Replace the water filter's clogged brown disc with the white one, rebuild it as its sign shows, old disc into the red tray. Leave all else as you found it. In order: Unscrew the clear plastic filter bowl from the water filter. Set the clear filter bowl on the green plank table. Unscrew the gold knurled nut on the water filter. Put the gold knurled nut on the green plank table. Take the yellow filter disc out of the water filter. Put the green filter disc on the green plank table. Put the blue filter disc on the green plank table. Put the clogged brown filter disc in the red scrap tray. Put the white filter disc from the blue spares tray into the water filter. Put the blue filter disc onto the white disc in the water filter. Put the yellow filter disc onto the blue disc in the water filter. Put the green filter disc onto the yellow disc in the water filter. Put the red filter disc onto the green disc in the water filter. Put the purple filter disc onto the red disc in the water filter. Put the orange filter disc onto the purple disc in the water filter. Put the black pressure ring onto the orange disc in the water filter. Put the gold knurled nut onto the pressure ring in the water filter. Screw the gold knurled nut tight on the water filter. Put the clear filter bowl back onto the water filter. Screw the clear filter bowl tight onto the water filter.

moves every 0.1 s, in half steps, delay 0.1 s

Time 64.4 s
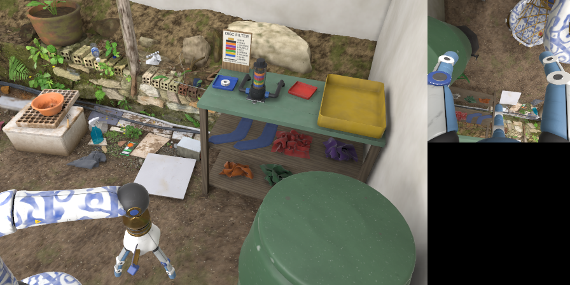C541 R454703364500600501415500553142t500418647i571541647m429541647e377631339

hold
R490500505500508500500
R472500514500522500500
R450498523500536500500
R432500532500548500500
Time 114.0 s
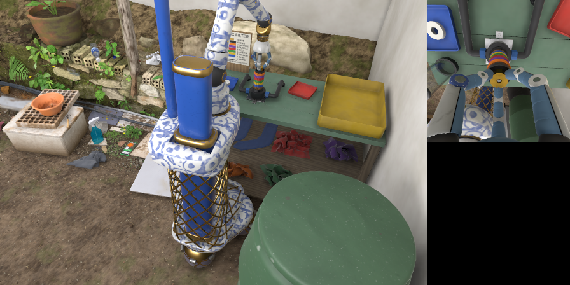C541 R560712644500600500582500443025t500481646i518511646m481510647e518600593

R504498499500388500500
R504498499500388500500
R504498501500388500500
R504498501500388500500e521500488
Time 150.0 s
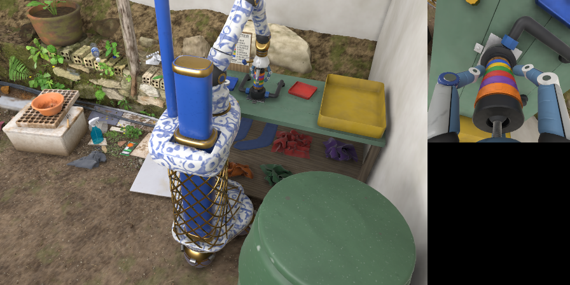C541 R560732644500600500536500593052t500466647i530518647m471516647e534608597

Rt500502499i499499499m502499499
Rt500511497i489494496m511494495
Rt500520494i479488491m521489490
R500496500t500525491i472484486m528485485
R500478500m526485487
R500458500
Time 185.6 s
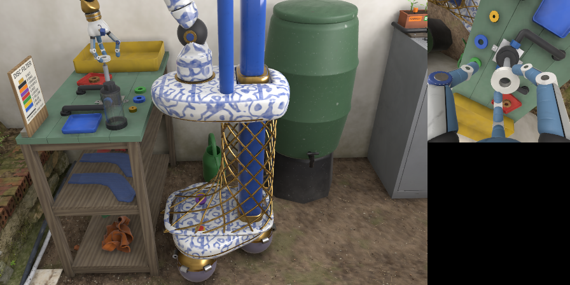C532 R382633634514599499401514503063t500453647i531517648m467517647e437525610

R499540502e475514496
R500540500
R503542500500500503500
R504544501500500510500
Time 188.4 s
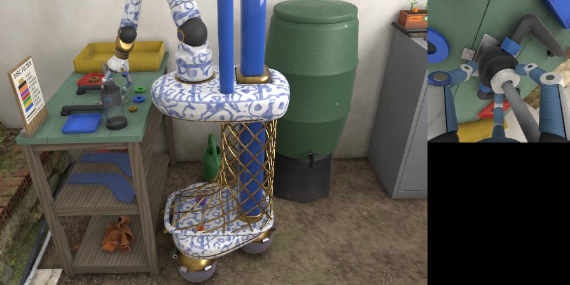C532 R383665634460592501408460503071t500450647i535521646m466520647e440533641

R506464499t500501500i505503501m494504500
R524454499500500490500t500504500i504502500
R548454500500500477500
R564462499499494472500i502500500
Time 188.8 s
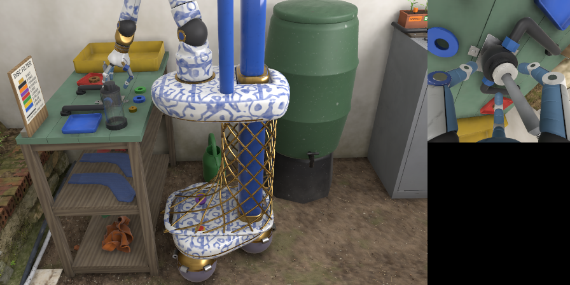C532 R388657634469595501405469502077t500452647i539524646m461523647e444525625

R573474501500484467500
R581502510503472467500
R580524515505460468500
R570532512505458474500
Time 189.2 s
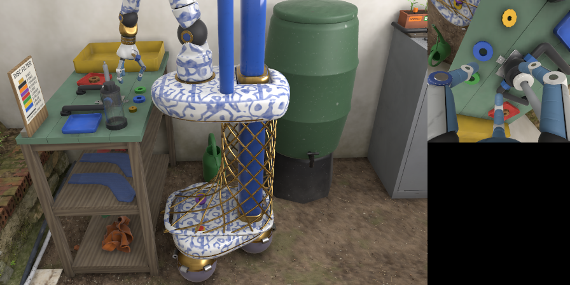C532 R405656635490599498402490483077t500453647i541523647m460524647e445523616

R552526508505466481500
R532516505503478487500
hold
hold
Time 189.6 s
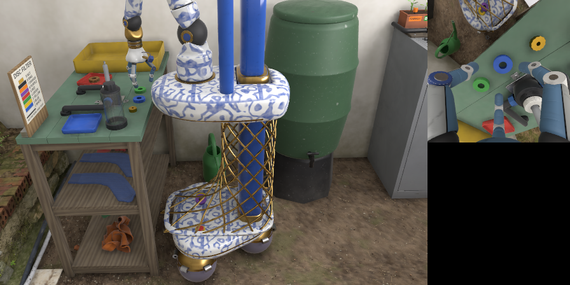C532 R413660637500600499406499466077t500453647i541523647m460524647e442524617

R500522500501496498500
R500546500501492498500
R499560502500490500500
R500564503502488501500
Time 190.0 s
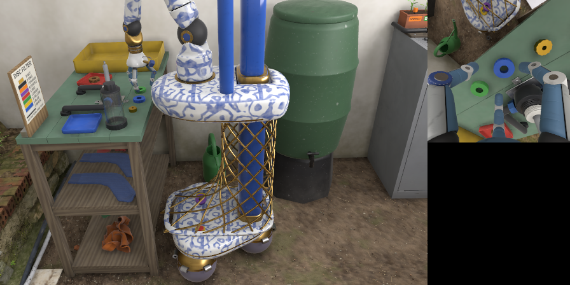C532 R413668637501600500408500461077t500453647i541523647m460524647e434529621

R502552501
R500536500
R500526500499500502500
R500520500
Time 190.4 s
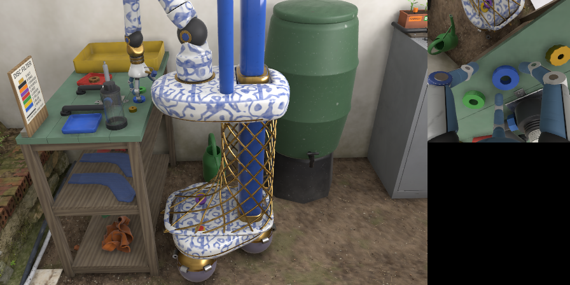C532 R413678637500600500409500458077t500453647i541523647m460524647e427535628

R500512500
hold
hold
hold
Ri490495500m509494500
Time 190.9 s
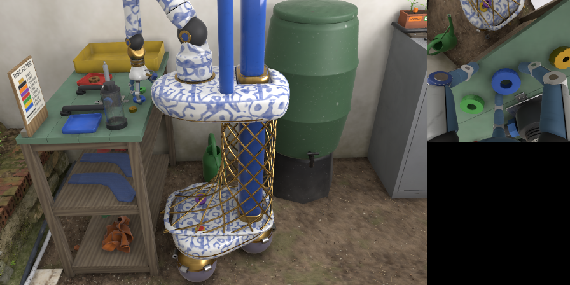C532 R413679637500600500409500458077t500453647i541523647m460524647e426536629

hold
hold
hold
Ri497498500m504499499
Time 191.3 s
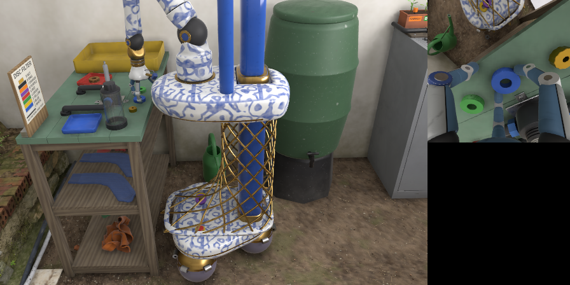C532 R413679637500600500409500458066t500453647i533519647m467518647e426536629

Ri495497499m506498498
Ri493496499m508498498
Ri492496498m509498497
Ri490497498m509499498
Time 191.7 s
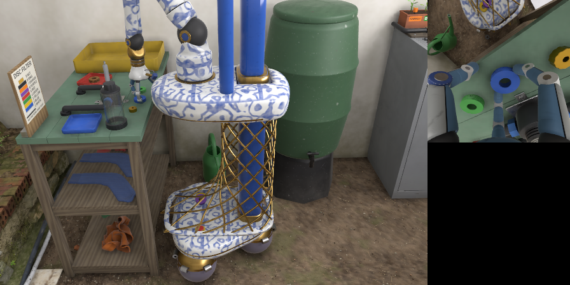C532 R413679637500600500409500458064t500453647i533516647m468517646e426536629

Ri489499497
hold
hold
R500476500
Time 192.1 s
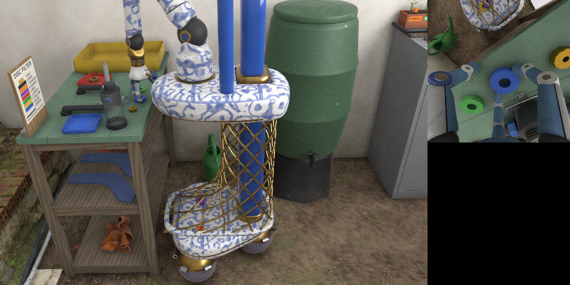C532 R413679637500600500409500458063t500453647i532516646m468518646e426536629

R500450500500502500500
R501428498501508498500
R501412498501514498500
R501404496500518500500
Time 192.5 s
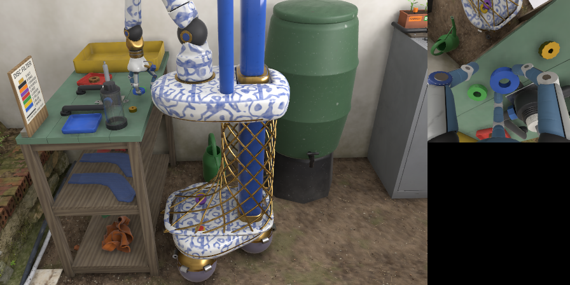C532 R413665637500600501407500463063t500453647i531516646m468518646e438526619

R500402497498518499500
R491404498498518499500
R478406498501518498500
R460412499501518498500
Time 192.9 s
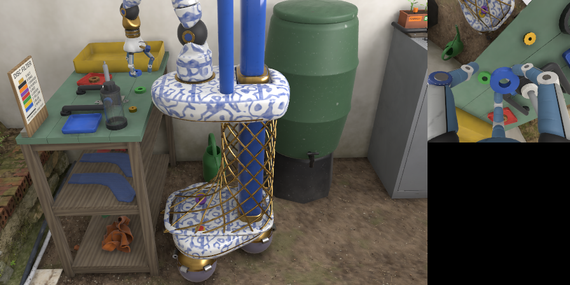C532 R411644636500600500403500476063t500453647i531516646m468518646e456518610

R443422498500520500500
R428434497498520499500
R420442495498518499500
R414452496500518500500
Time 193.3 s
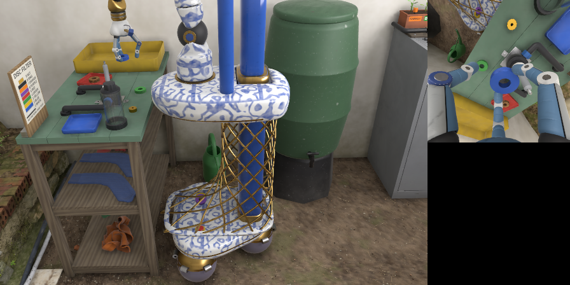C532 R396628635500600500401500490063t500453647i531516646m468518646e457518608

R417466496502518501500
R440498496500516500500
R467526497499512502500
R486524499500508503500
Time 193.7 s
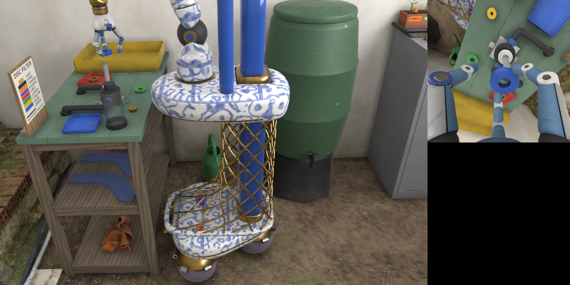C532 R383627634501600500400501502063t500453647i531516646m468518646e447521609

R497510500
hold
hold
R494512501
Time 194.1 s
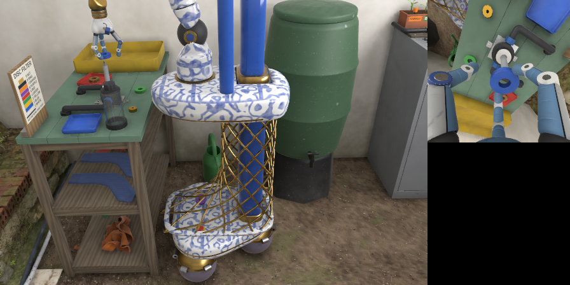C532 R383628634500600500400500503063t500453647i531516646m468518646e446521609

R490524500
R492534501
R497538500
R500540500
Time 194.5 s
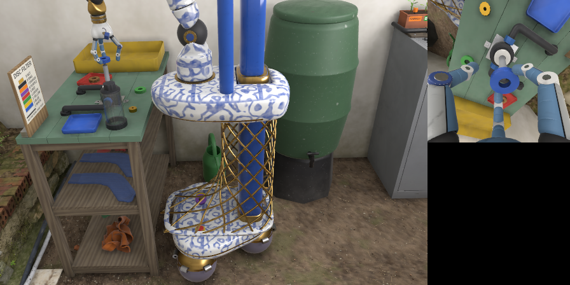C532 R381635634500600500400500503063t500453647i531516646m468518646e441523609

R500542500
R503544500499500504500
R507546501500500510500
R507544501501500521500
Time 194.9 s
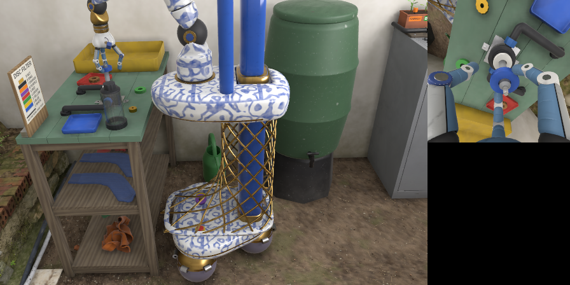C532 R382645634497600500400497503063t500453647i532516646m468518646e437525611

R506540499500498533500
R505538497500498538500
R506538499500500538500
R507538501501500534500
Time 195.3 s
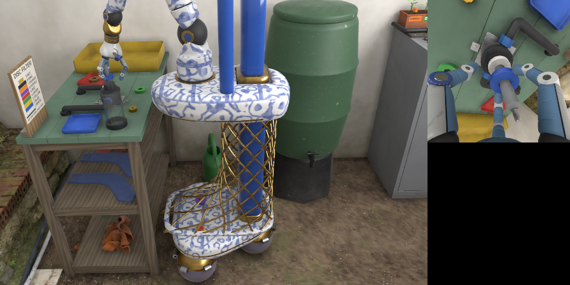C532 R382654634472596500404472503063t500453647i531517646m467518646e441525619

R506536502502500527500
R502530501500500516500
R500526500499500504500
R498518499
